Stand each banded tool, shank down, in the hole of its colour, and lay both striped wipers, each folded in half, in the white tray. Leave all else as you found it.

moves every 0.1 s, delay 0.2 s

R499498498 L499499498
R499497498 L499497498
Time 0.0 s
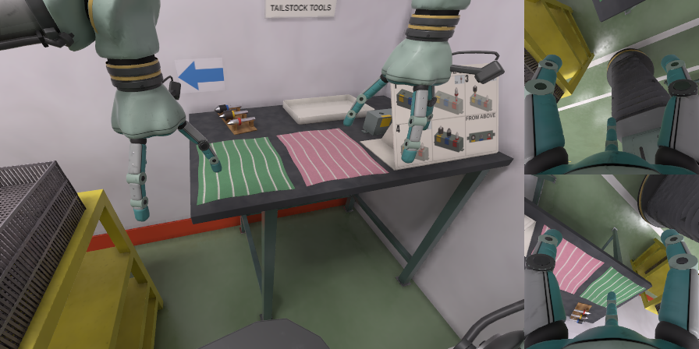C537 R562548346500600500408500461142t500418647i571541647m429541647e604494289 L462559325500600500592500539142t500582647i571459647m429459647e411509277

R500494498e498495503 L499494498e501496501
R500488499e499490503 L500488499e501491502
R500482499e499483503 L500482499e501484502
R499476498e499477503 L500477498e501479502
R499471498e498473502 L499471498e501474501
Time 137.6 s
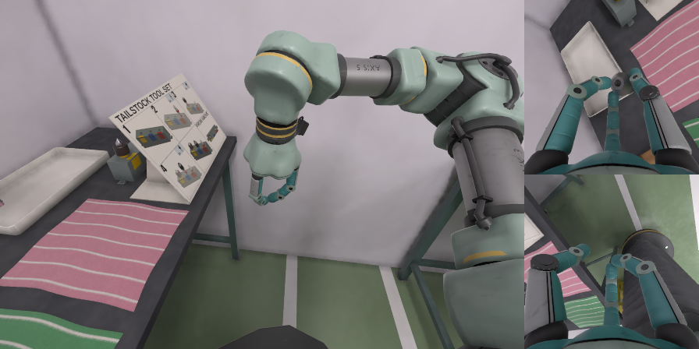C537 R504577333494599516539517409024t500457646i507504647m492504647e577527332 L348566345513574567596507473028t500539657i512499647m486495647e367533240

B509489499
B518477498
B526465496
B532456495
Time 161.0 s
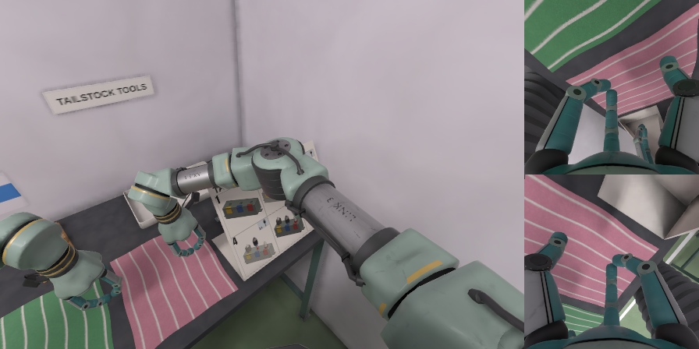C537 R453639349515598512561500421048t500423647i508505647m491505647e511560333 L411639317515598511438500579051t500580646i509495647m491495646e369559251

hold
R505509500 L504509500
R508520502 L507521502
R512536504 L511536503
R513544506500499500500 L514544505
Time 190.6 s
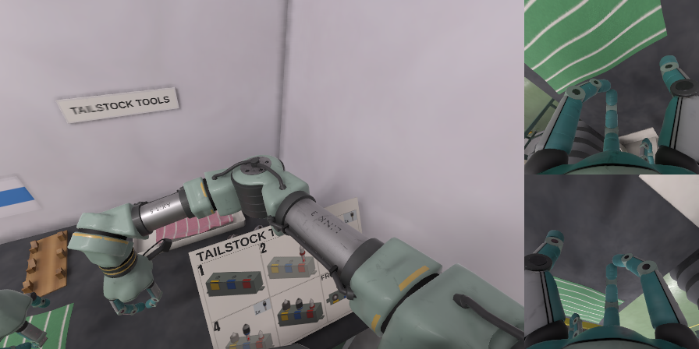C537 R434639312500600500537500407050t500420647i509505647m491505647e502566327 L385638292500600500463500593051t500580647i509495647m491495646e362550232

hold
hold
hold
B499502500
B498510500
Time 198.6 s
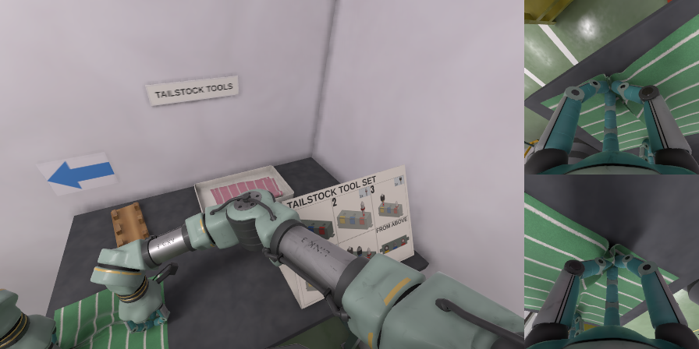C537 R433662312499600501538501408003t500493645i508508647m492506647e500582322 L384662292500600501462499593004t500509645i508493646m492493646e363564236

R503500496 L502499496
R503497496 L502496496
R503490496 L502489496
R503481497 L501481498
R502468499 L501468499
R502458500 L502459500e497475495
R501451500 L502451500
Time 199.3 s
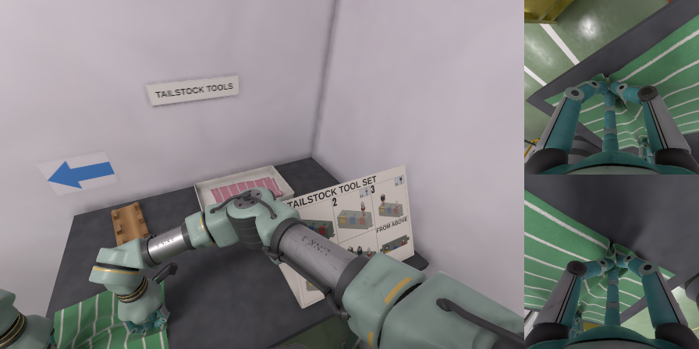C537 R433660311500600500538500408003t500496644i509509648m491509648e500580323 L384660291500600500462500592005t500506644i508490647m491491647e363563235

R502448499 L502447499
R502446499 L501445499
R501445499 L502445499
R502445502501500500500 L502445502
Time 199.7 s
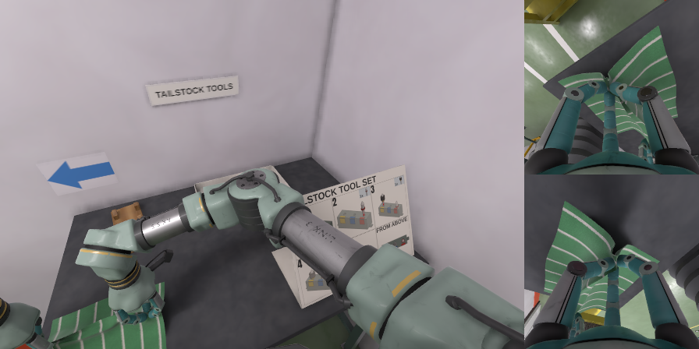C537 R433646311500600500538500408004t500497643i509510648m490509648e501571326 L384646291500600501462500592005t500505644i508490647m491491647e362554232

R502447506502500500500 L502447506501500501500
R505457520505500502500 L504456520505501501500
R506468534509500504500 L506467534509501502500
R508480547512500505500 L508480547513502503500
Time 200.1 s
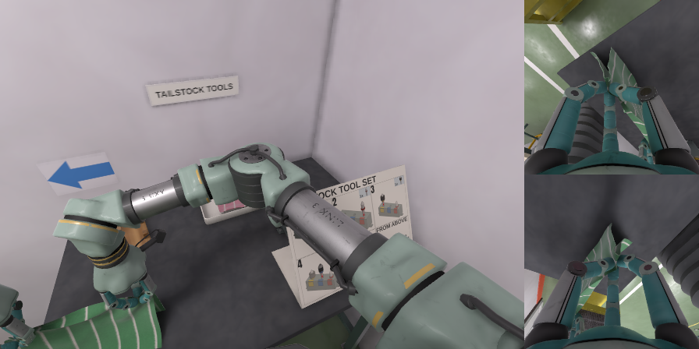C537 R433628312500600501538501408004t500497643i509510648m490509648e502558328 L384628292500600501462499592005t500504644i508490647m490491648e362546229

R509488554514500506500 L509488554515502503500
R509492557514500506500 L509493556516501503500
R510494557515500506500 L509493556516501503500e509505529
R509494556515500506500 L509494556517501503500e510505529
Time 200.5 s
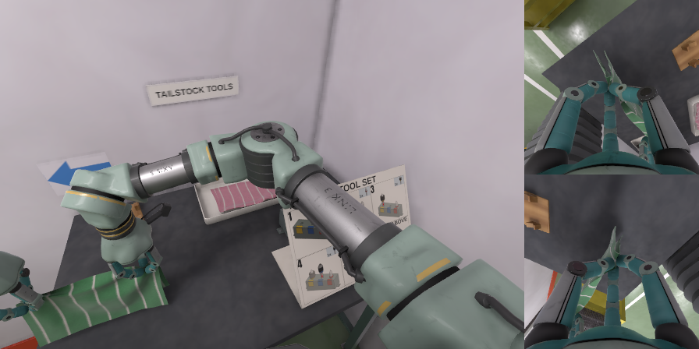C537 R435620326495599513538514408004t500497643i509510648m490509648e507551331 L386620305498599513464487592005t500504644i508490647m490491648e363543234

R509494556516500506500 L509493556517502504500
R510494556515500506500 L509494556517502504500
R510494557515500507500 L509494556517502504500
R510494557515500507500 L509494556517501503500
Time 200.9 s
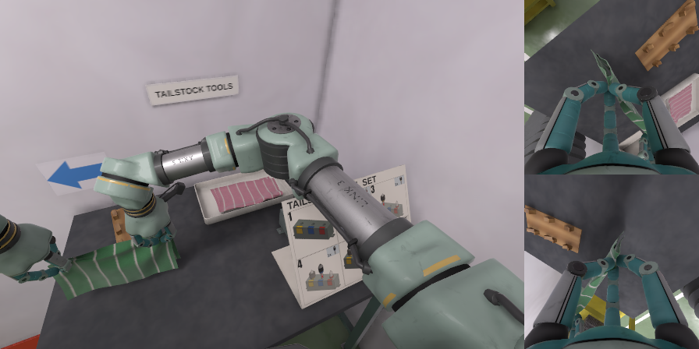C537 R437618345488595529536531412004t500497643i509510648m490509648e514549333 L388618325495595531466469589004t500504644i508490647m490491648e366544243

R509495557515500507500 L509495556517501503500
R509495556516500506500 L509494556516501503500
R509494557516500506500 L509494556516502504500
R509494556516500506500 L509494556517502504500
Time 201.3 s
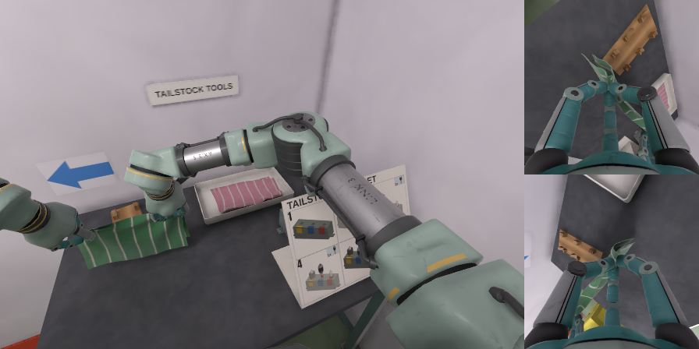C537 R440616364482588544534548419004t500497643i509510648m490509648e520550336 L391616344492587548469452582004t500504643i508490647m490491648e370548252

R510494557515500507500 L510494556517502504500e520519530
R510495556515500507500e506512503 L509495556517501503500e523520531
R509495556515499507500e503507502 L509494556517501503500e525521532
R509495555515499506500e500504501 L509495554516501503500e527523531
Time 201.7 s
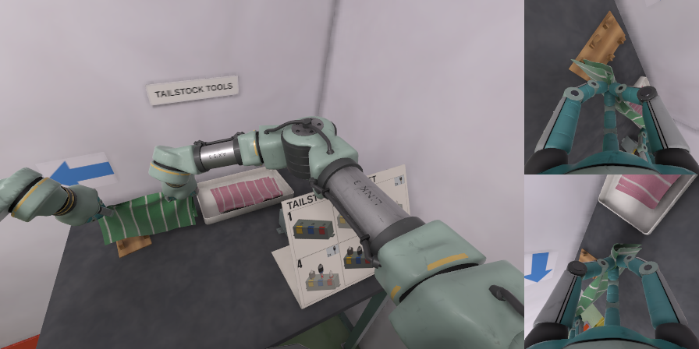C537 R442615384476577559530563429004t500497643i509510648m490509648e524553337 L393615363490577563472437573004t500504643i508490647m490491648e376553261

R509495551514500506500e504530500 L508495551515502503500e529524531
R507494543512500505500 L507496542513501503500e527521526
R507497533509500504500 L505496533511501503500
R505498521506500503500 L504497519
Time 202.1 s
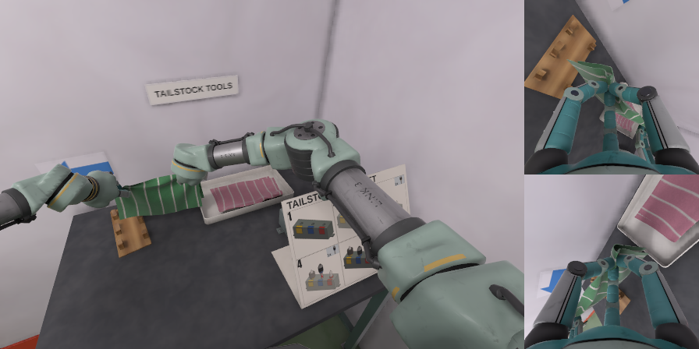C537 R444613403470565570525576440004t500497643i509510648m490509648e526555338 L396613382489564576476424561004t500504643i508490647m490491648e383559271

hold
L501497501
R501498498501500500500 L500498498501500500500
hold
